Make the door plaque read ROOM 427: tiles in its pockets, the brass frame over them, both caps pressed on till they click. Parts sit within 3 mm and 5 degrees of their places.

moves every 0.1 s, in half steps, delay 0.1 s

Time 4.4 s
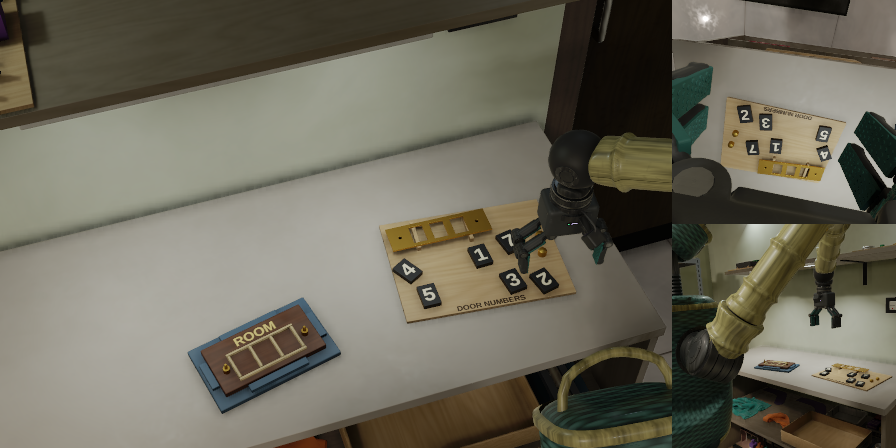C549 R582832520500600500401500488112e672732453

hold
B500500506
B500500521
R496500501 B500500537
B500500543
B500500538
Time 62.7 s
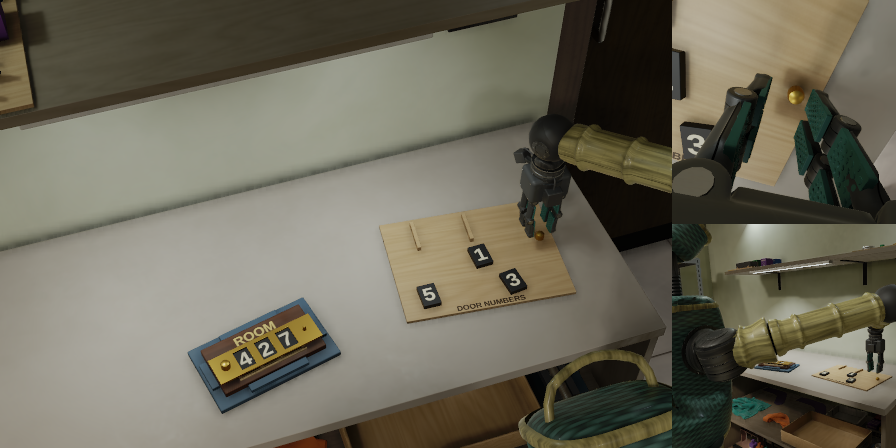C549 R592893592500600500597500525033e672805508

R504508501
hold
R498500499
hold
hold
R498510499
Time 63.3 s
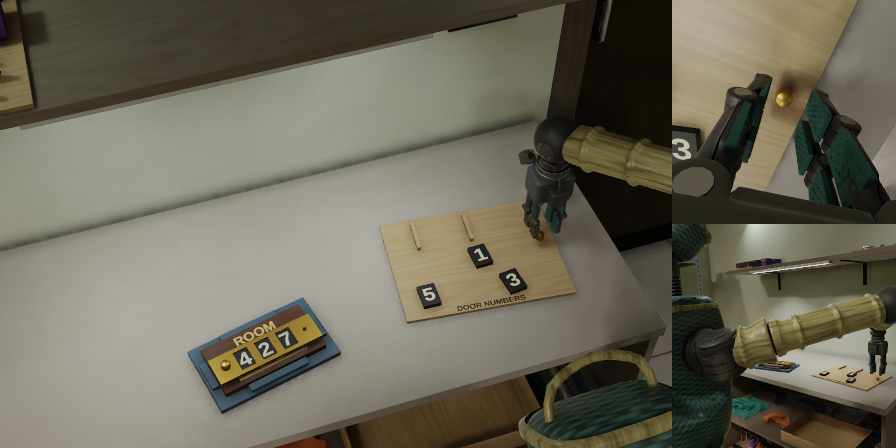C549 R593895592500600500597500525033e672806508

R498522501
R499526502
R500524500
R499520498
R498514499
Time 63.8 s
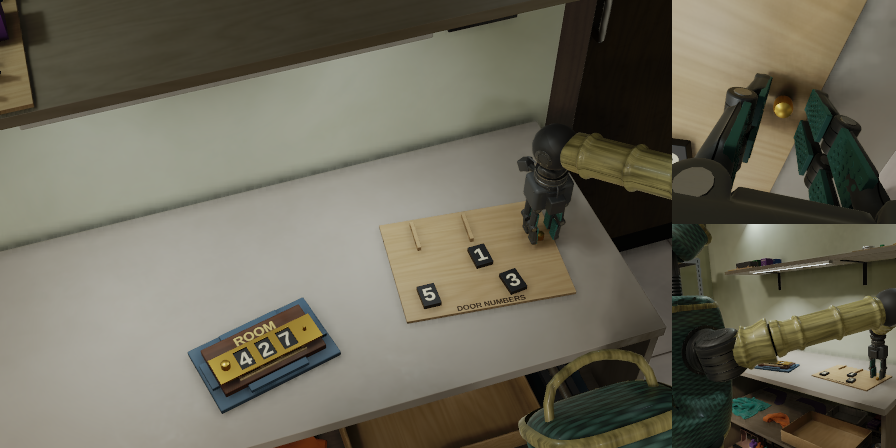C549 R593901593500600500597500525033e671808509

R498508499
hold
hold
R500498500500500500467
hold
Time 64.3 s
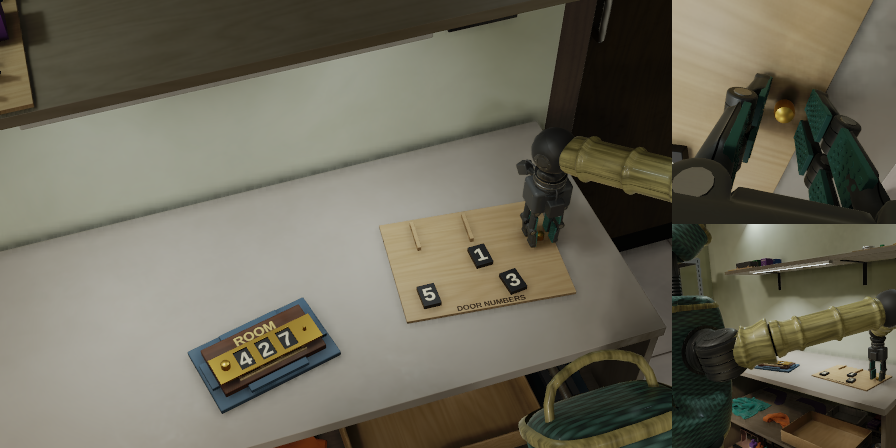C549 R593902593500600500597500525032e671808509

hold
hold
hold
hold
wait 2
R499488498e504502499
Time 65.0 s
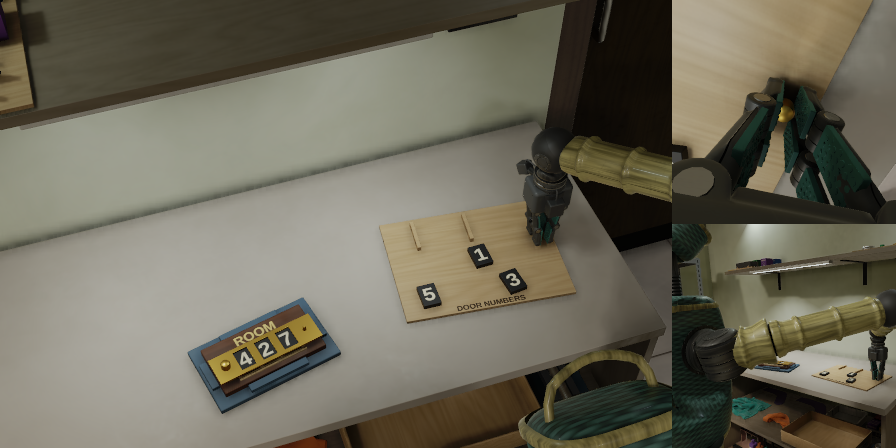C549 R593902593500600500597500525013e671808509

R497472497
R484458492
R463450482
R436450469498498499500e476474504
R418456458e467476508
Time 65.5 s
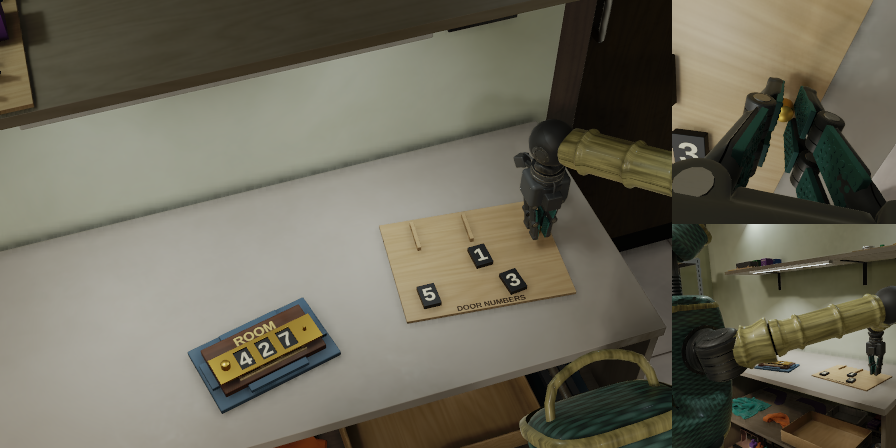C549 R587893590500600500597500526013e669804509

R409468453500496500500e458478512
R401474451500494500500e454478511
R401478451500494500500e449484514
R402482449500494500500e445482512
R402488449500494500500e441486513
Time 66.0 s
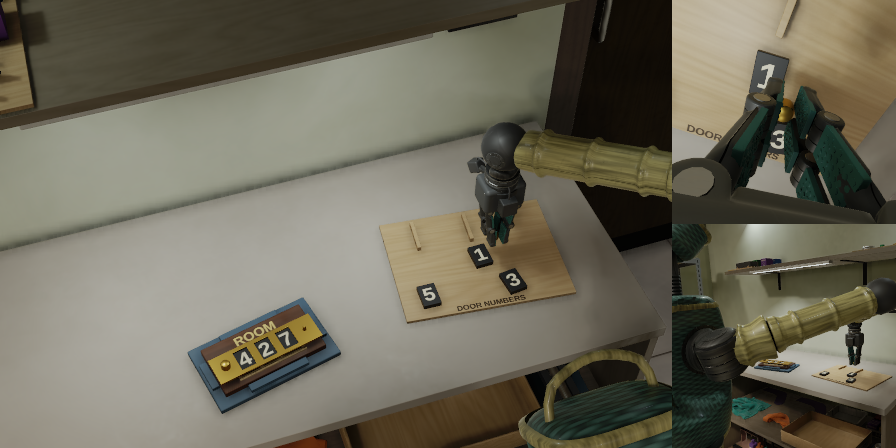C549 R561885577500600500595500530013e656798512

R400488449500494500500e437486512
R399490451499496502500e435488512
R401492451499496502500e433490511
R402496449500494500500e429494510
R402496449500494500500e428496508
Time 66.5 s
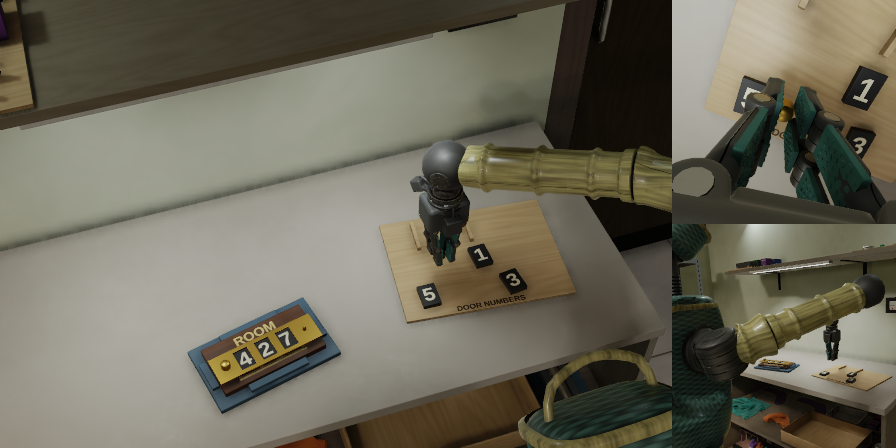C549 R534883564500600500594500534013e637795515

R401498451499494502500e424496507
R399500451499494502500e422498504
R400502449500494500500e419498502
R402504449500494500500e418500499
R400504449499494502500e416506499
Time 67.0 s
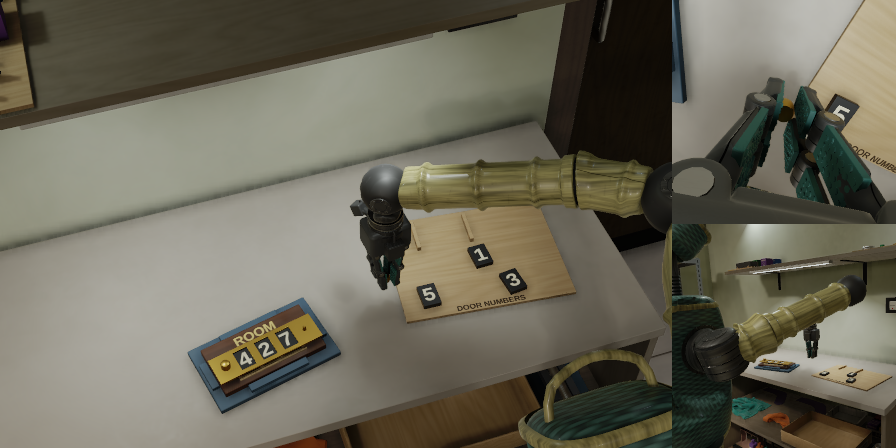C549 R507883550501600500592500540013e615794516

R403506452499494502500e418512497
R408510455500494500500e419510493
R414514457502494501500e423514492
R429516463502494501500e438514492
R444518471499494502500
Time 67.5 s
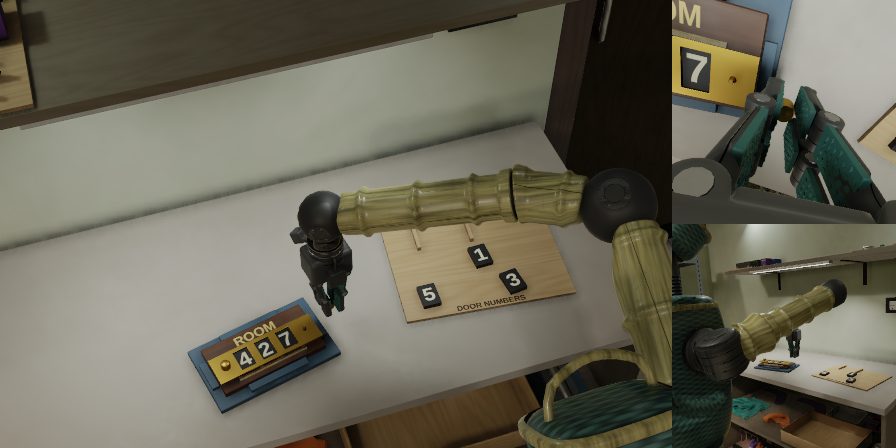C549 R482886538501600500589499545013e594797514

R462518480499494502500
R476518488
R489514495500498500500
R495508497500498500500
R499504498
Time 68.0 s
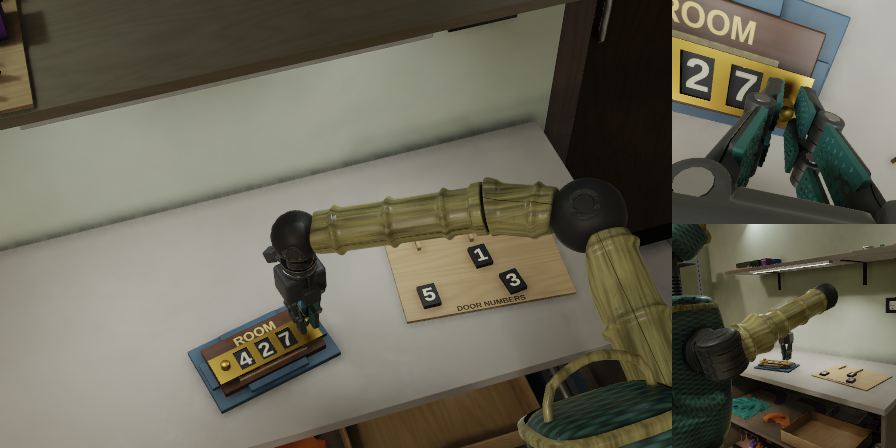C549 R474890534500600500587500548013e587800513

hold
hold
hold
R500504500
R500510500
R500512500
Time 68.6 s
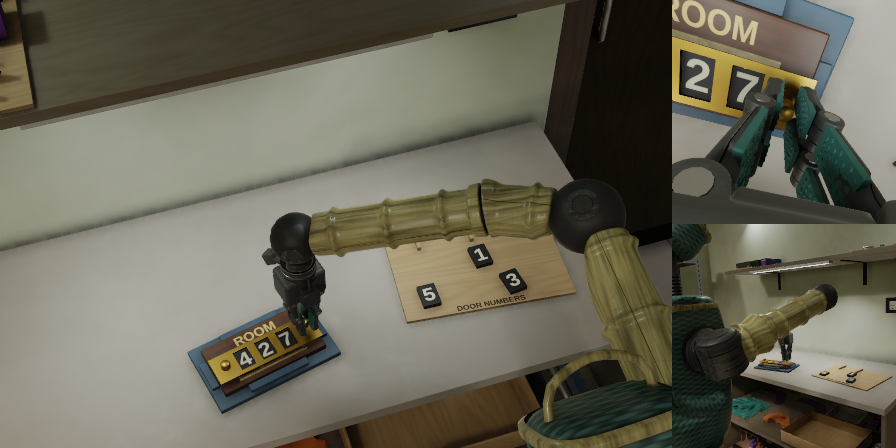C549 R474891534500600500587500549013e587800513

R500510500
R500508500
R500508500
R500506500
hold
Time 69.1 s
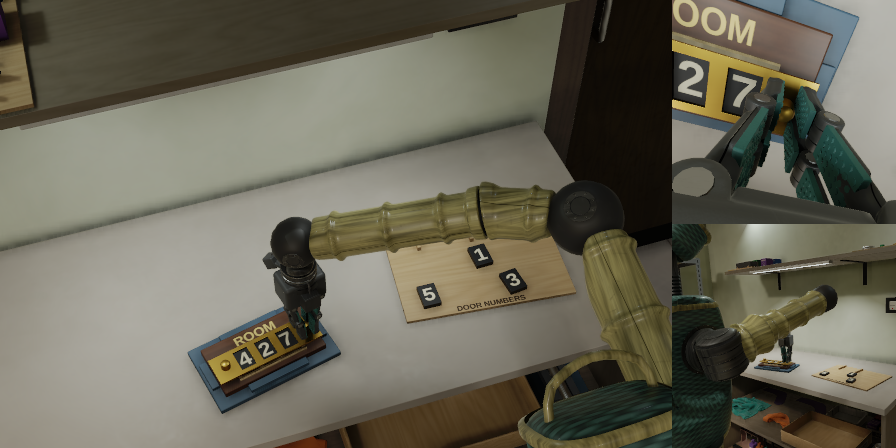C549 R474894534500600500587500549013e587801514

hold
R500502500500500500511
hold
hold
hold
R500492500
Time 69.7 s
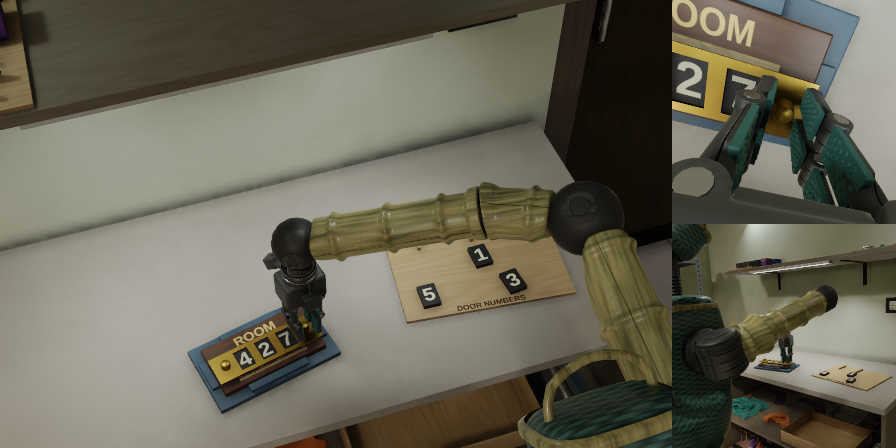C549 R474894534500600500587500549024e587801514

R500482500
R500478500e504498501
R501484498e504500501
R500494500e500498500
hold
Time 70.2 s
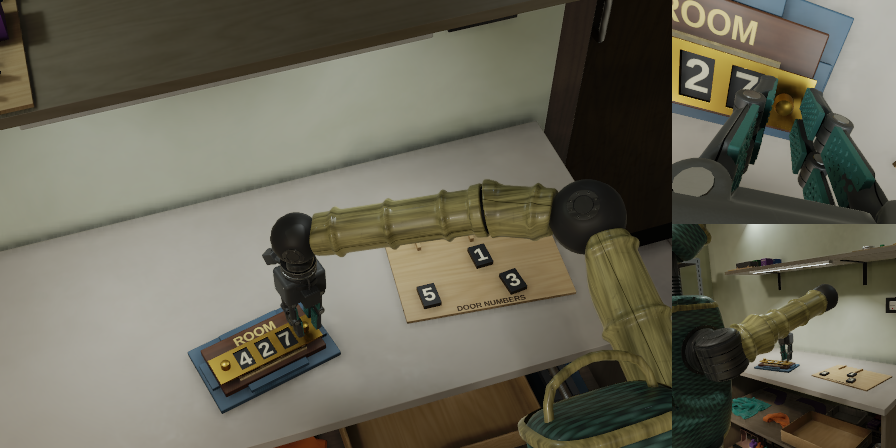C549 R474890534500600500587500549024e588800514

hold
R501500498500500500476
hold
hold
hold
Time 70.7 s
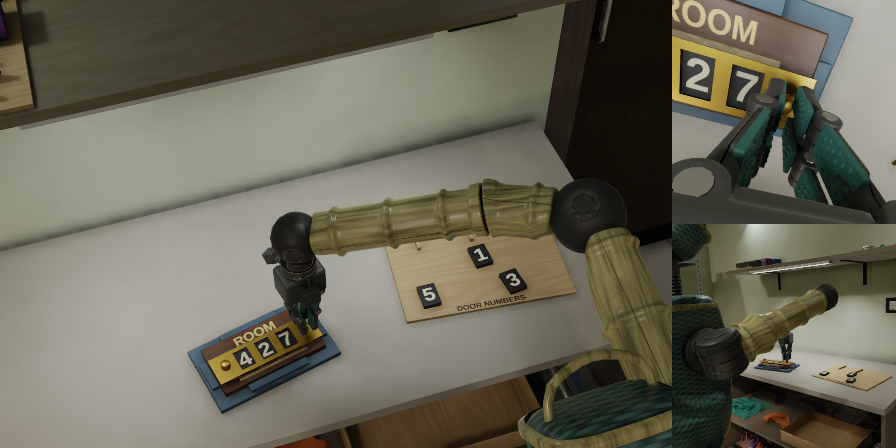C549 R474890534500600500587500549000e588800514

hold
R500506500
R500512500
R498518499
R498518499
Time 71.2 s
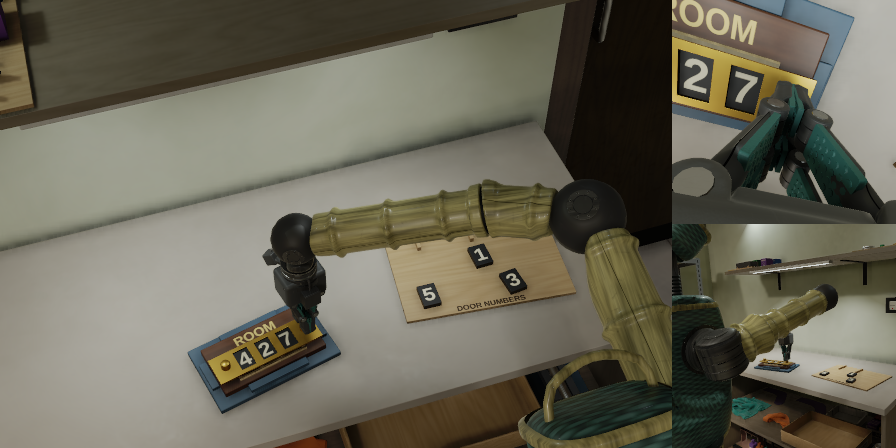C549 R474892534500600500587500549000e587801514

R498526499
R500534500
R500542500
R500548500
hold
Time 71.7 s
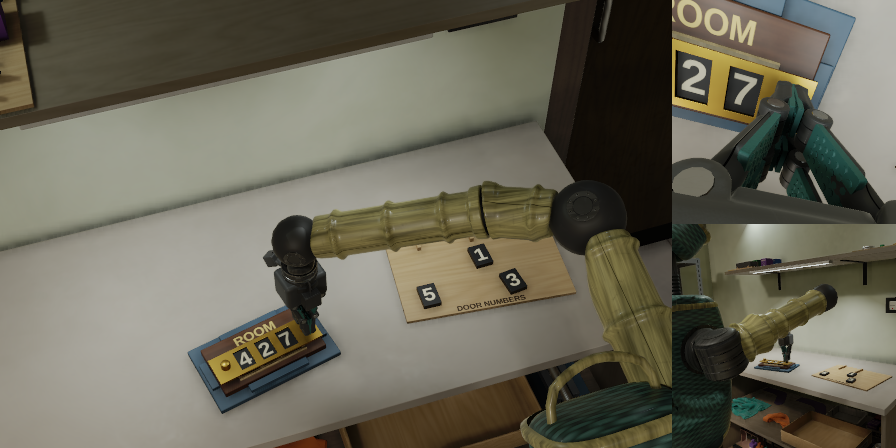C549 R474892534499600501587500549000e587801514

hold
R500530500
R500508500499500498540e502504501
R501470496499500498540e507488498
R504428491500500500540e514462493
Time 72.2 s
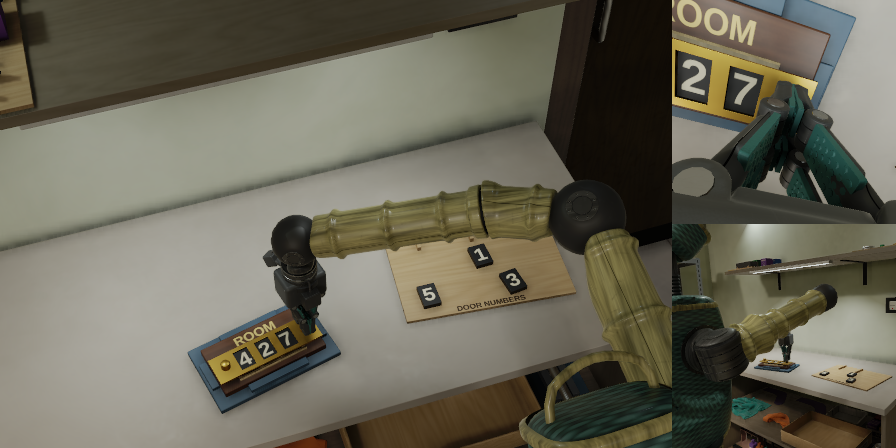C549 R474892534501600500587500549012e588800513

R509398480500500500540e523444490
R516398471500500500540e528442489
R518410472500500500540e530444487
R515422475500500500540e524452488
R512440478498500499534
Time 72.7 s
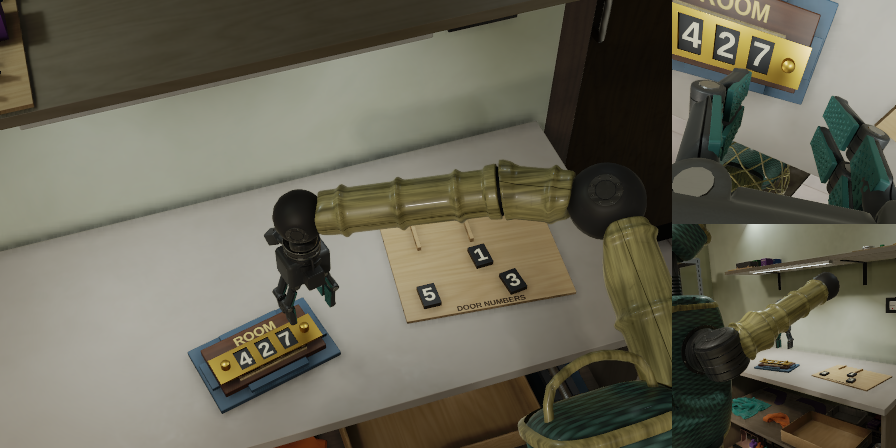C549 R477867528500600500587500549082e595785510

R508460486
R504482493
hold
R500500500
hold
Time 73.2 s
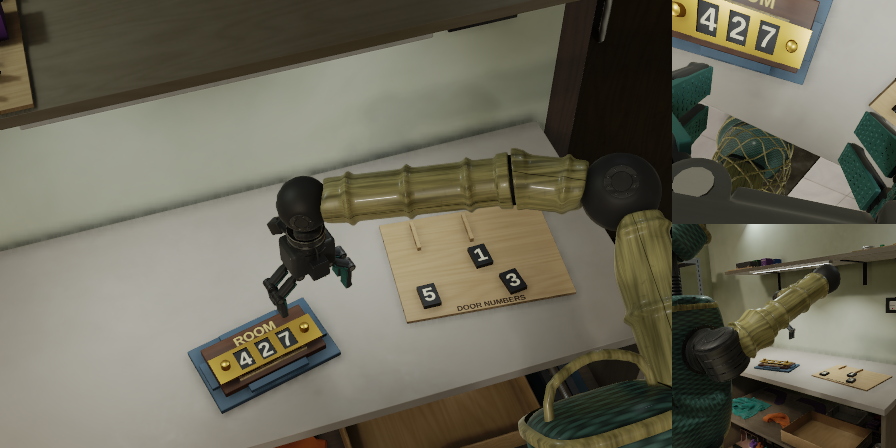C549 R479860525500600500587500548112e596782509

hold
hold
hold
hold
hold
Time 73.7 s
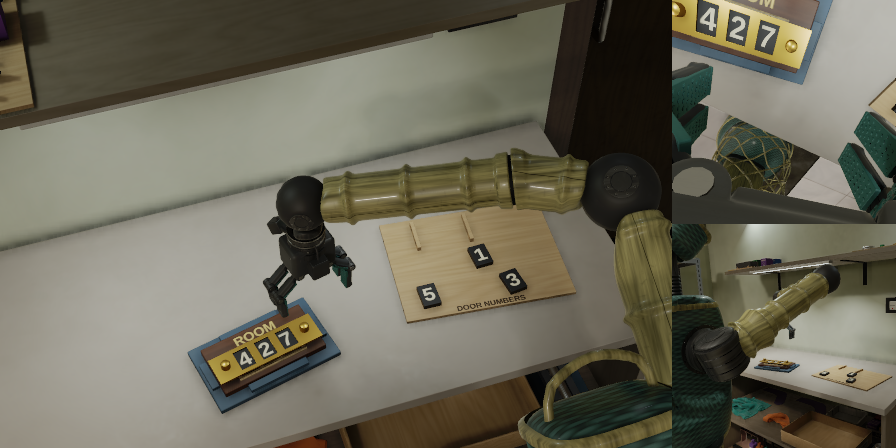C549 R479860525500600499587500548112e596782509

hold
hold
hold
hold
hold
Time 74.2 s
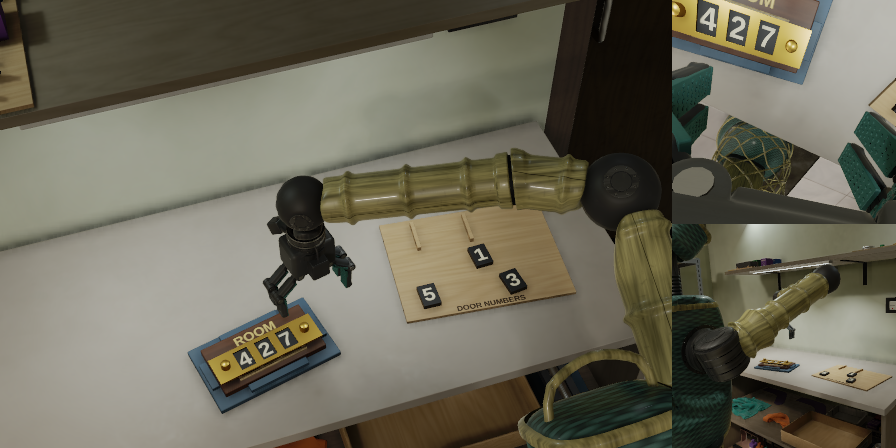C549 R479860525500600499587500548112e596782509

done
